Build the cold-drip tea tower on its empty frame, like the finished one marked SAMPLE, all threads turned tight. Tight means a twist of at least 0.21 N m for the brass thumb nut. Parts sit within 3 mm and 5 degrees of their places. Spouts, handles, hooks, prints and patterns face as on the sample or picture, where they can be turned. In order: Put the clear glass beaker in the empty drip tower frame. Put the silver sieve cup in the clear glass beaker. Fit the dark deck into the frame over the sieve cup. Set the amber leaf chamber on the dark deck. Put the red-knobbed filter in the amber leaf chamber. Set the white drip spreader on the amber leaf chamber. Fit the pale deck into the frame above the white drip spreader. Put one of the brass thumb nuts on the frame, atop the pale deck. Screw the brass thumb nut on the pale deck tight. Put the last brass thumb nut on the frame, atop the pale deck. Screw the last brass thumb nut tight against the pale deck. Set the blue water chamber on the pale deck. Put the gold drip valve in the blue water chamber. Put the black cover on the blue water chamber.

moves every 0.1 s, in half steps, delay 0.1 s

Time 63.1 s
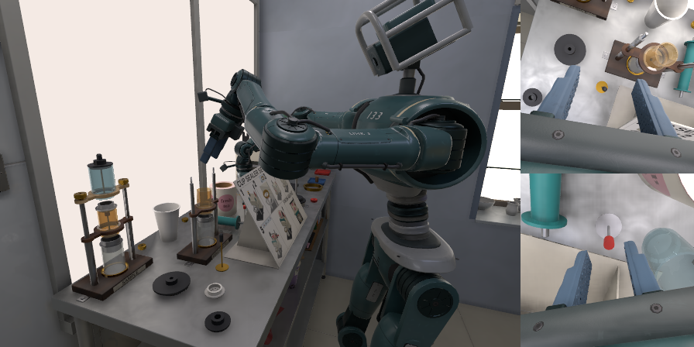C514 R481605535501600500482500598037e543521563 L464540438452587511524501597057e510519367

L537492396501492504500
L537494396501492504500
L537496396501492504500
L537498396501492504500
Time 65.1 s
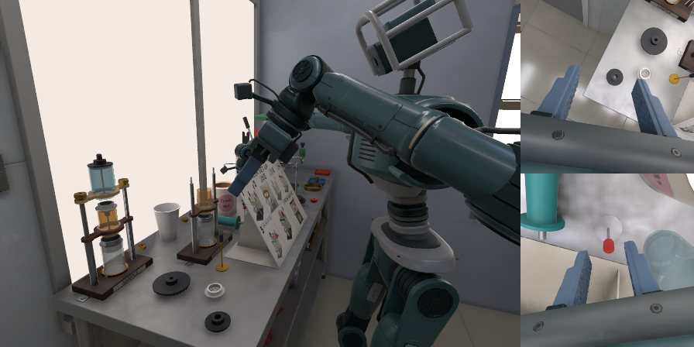C514 R481608535500600500483500598037e543522563 L488538372443582505509500600057e563521315

R500524500
R500516500
R500508500
hold
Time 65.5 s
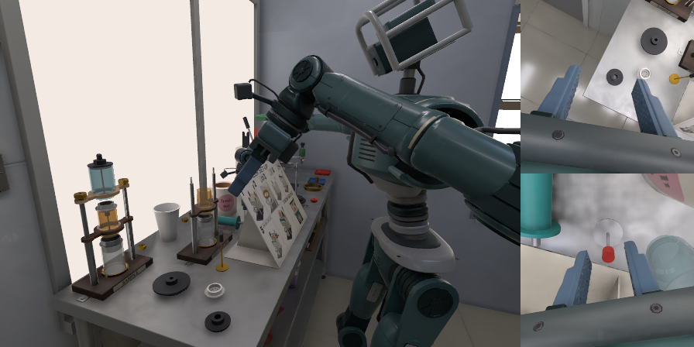C514 R481612535500600500482500598037e542524562 L488538372443582505509500600057e563521315

hold
R500500500500500500472
hold
hold
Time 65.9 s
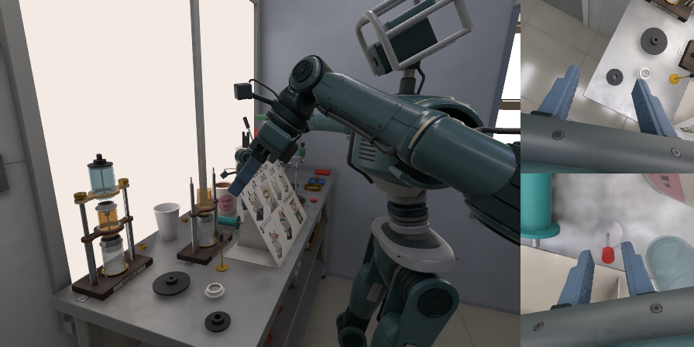C514 R481612535500600500482500598026e542524562 L488538372443582505509500600057e563521315

hold
hold
hold
R500500500500500500496
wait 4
R500488500
R500472500
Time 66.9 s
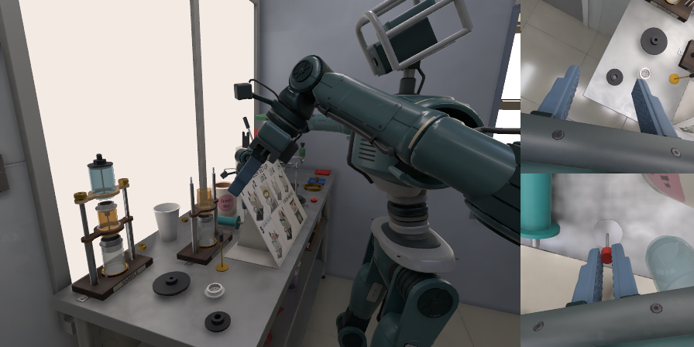C514 R481612535500600500482500598012e542524562 L488538372443582505509500600057e563521315

R500448500e509470507 Le500500502
R500430500
R498410500
R497398496500498500500
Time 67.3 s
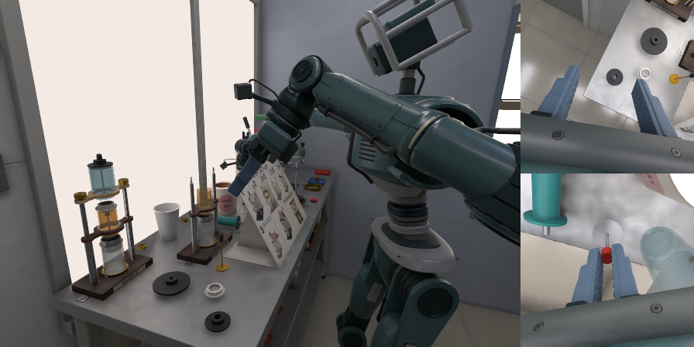C514 R481600535500600500482500598012e544519564 L488538372443582505509500600057e563521315

R495392491500492500500
R491394481500486498500
R484398470500480498500
R479402460500476500500e480456474
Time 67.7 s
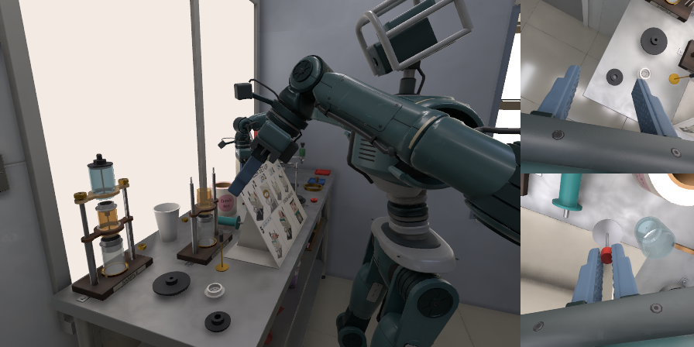C514 R479575531500600499473501596012e545509564 L488538372443582505509500600057e563521315

R476406455500474500500
R475410449500476500500
R472414441500476500500
R467418436502474500500
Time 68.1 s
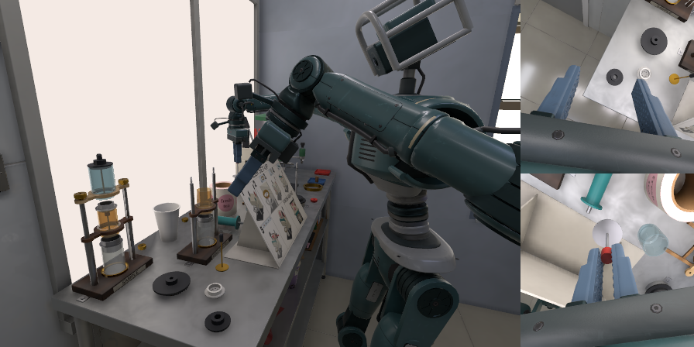C514 R474558522500600499458501591012e541503558 L488538372443582505509500600057e563521315

R465422432502474500500
R464428428500474500500
R464434424498474500500
R459440421500474500500
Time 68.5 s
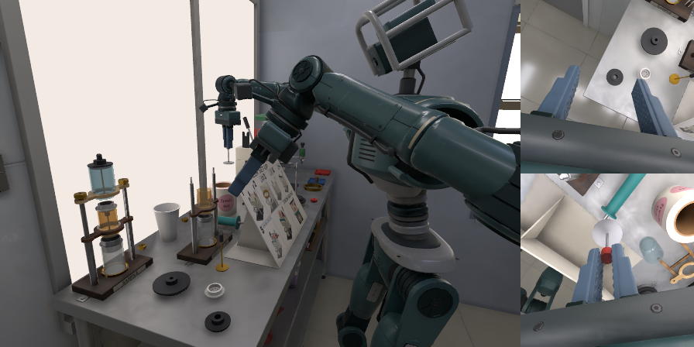C514 R466540506501600500440501580012e531495541 L488538372443582505509500600057e563521315

R457448415500474500500
R456460411500474500500
R456482409500476502500
R456504413500478502500
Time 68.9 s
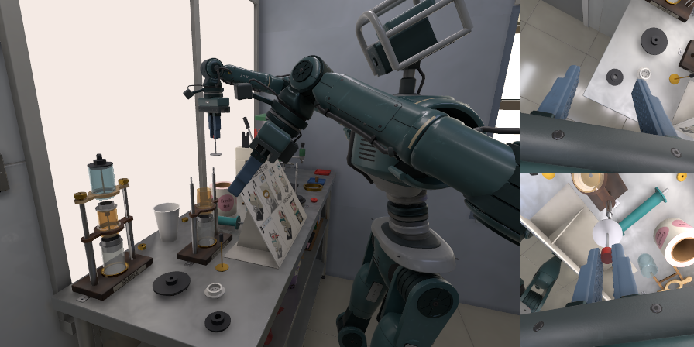C514 R458531490501600500427501568012e524493525 L488538372443582505509500600057e563521315

R465538430500480502500
R473566449500484500500
R484584474500490500500
R493584491
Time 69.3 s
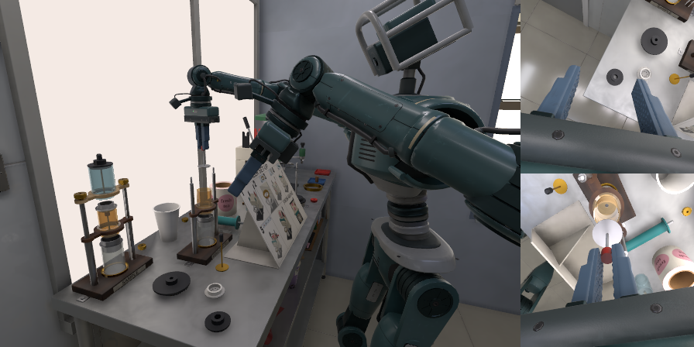C514 R452541476501600500419501558012e519498505 L488539372443582505509500600057e563521315

R498566500
R500540500
R500518500
hold
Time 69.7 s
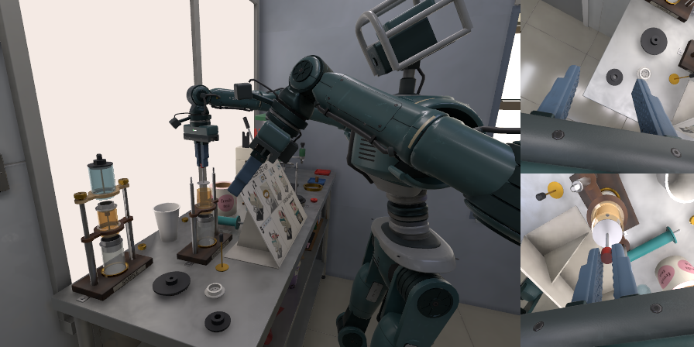C514 R451553475501600500418500558012e518505508 L488538372443582505509500600057e563521315

hold
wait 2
R502508502498498502500
R502516502
R503518504498500500500
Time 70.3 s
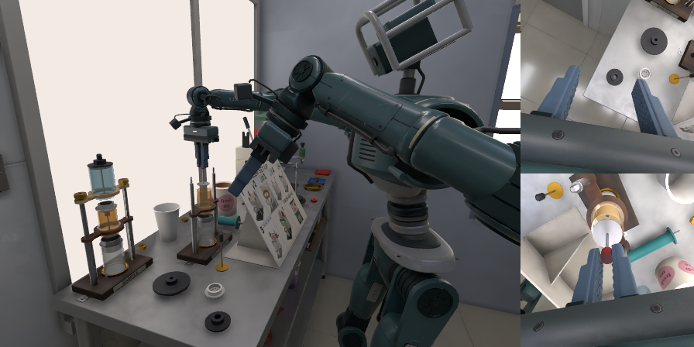C514 R451554476500600500418500557012e518505511 L488539372443582505509500600057e563521315

R500516500
R500514498
R500512500
R500512500
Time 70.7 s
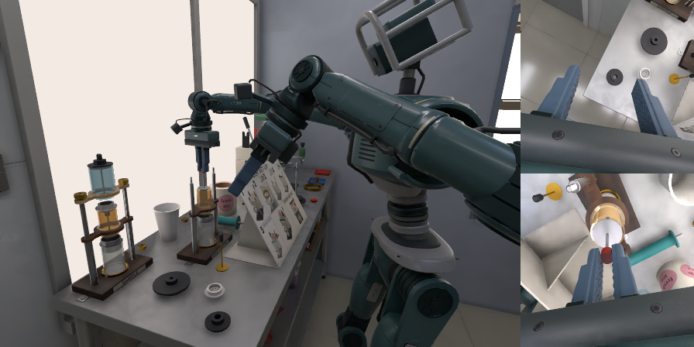C514 R451557476500600499418500557012e518506511 L488538372443582505509500600057e563521315

R500512502
R500508500
R500506500
hold
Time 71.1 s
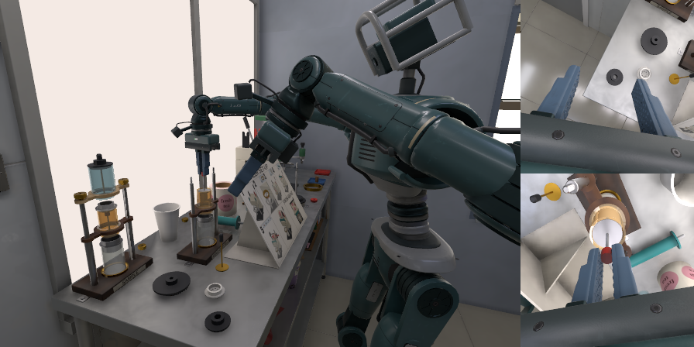C514 R451560476500600499418500557012e517508512 L488538372443582505509500600057e563521315

hold
hold
R500512500
R500526500
